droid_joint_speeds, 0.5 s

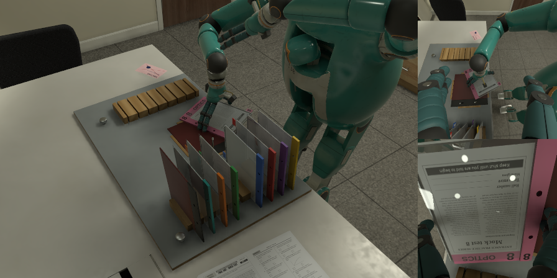R joints 40 53 -45 122 56 -95 44, 344 -207 18, 0 1 -100, 94 35 0, 126, tips 0 -96 130, 12 97 132, -12 95 133. L joints 131 56 -93 120 -44 31 -114, 321 -101 387, -9 -71 -70, -99 13 0, 126, tips 0 75 145, 12 -74 147, -12 -74 147. Torso joints 468. Base. Camera 1027 721 947, -42 -61 -67, -82 58 0

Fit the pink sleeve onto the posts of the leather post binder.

[-0.05, 0.02, -0.01, 0.09, -0.03, -0.01, 0.05, 0.00, 0.000, 0.000, 0.000, 0.000, 0.000, 0.000, 0.000, 0.000, 0.000, 0.00, 0.00, 0.00, 0.00, 0.00, 0.00, 0.00, 0.00, 0.000, 0.000, 0.000, 0.000, 0.000, 0.000, 0.000, 0.000, 0.000, 0.000, 0.000, 0.000, 0.000]
